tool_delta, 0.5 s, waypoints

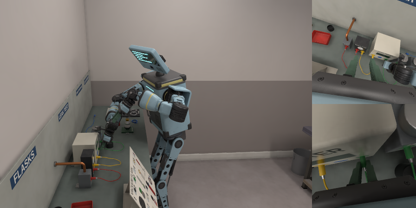R -389 918 1628, -43 90 -5, -11 0 99, 13. L -254 603 1429, -62 77 -14, -21 1 98, 31. Base. Camera 1776, 1 32 95, 100 -2 0

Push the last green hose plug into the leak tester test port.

R500500500500500500518 L500500499500500500500
